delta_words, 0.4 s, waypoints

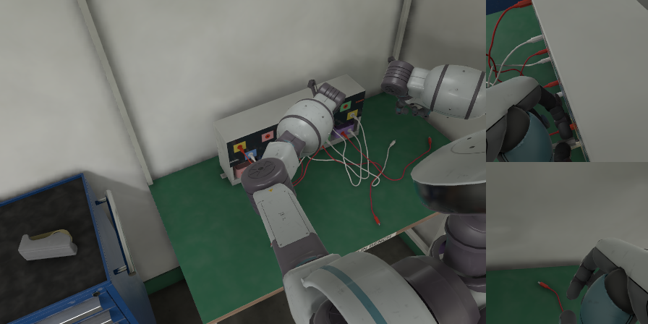R 512 978 1107, -6 95 31, 99 9 -8, 7, tips 24 39 133, 26 78 135, 9 54 93. L 152 1067 1105, 23 87 44, 82 -41 40, 0, tips 22 -47 132, 32 -70 136, 8 -56 79. Base. Camera 1190, -6 73 68, 100 8 0

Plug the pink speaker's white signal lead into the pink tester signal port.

R down 2 tipaway 0 close 1t500500499i499500500m500500500 L left 4 away 10 tipaway 0 open 1t505487493i498515490m500500500 B500500500
